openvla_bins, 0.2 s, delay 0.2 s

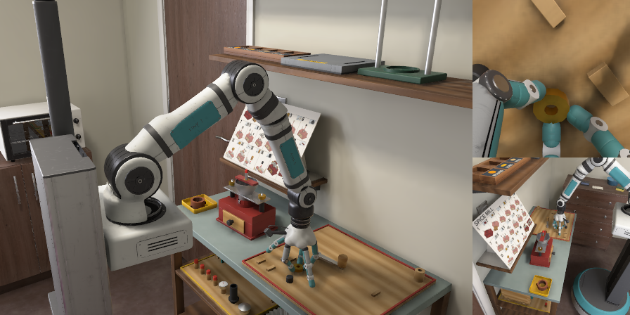R 198 347 1377, 0 94 34, 85 -18 50, 29, tips 0 -22 146, 109 -35 132, 14 18 145, -13 19 146, -106 -34 135. Camera 818, 0 -94 -34

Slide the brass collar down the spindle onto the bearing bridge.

127 111 123 128 128 128 22 128 128 128 125 129 130 128 128 128 128 128 128 129 128 129
